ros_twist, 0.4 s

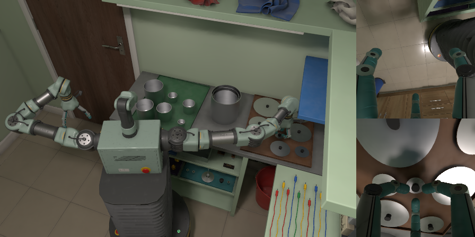R 237 -796 34, 0 0 -100, -82 58 0, 28, tips 0 -21 132, 19 11 132, -19 11 133. L 294 369 143, 0 0 -100, 0 -100 0, 142, tips 0 82 147, 71 -41 147, -71 -41 147. Base. Camera -839 -258 1351, 68 3 -74, 0 -100 -3

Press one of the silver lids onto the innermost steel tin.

right_twist: {linear: {x: 0.000, y: 0.000, z: -0.029}, angular: {x: 0.00, y: 0.00, z: 0.00}}
right_gripper: {position: 0.018}
right_thumb: {thumb_x: 0.000, thumb_y: 0.013, thumb_z: 0.000}
right_index: {index_x: -0.011, index_y: -0.006, index_z: 0.000}
right_middle: {middle_x: 0.011, middle_y: -0.008, middle_z: 0.000}
left_twist: {linear: {x: 0.000, y: 0.000, z: 0.000}, angular: {x: 0.00, y: 0.00, z: 0.00}}
left_gripper: {position: 0.142}
left_thumb: {thumb_x: 0.000, thumb_y: 0.000, thumb_z: 0.000}
left_index: {index_x: 0.000, index_y: 0.000, index_z: 0.000}
left_middle: {middle_x: 0.000, middle_y: 0.000, middle_z: 0.000}
cmd_vel: {linear: {x: 0.000, y: 0.000}, angular: {z: 0.000}}
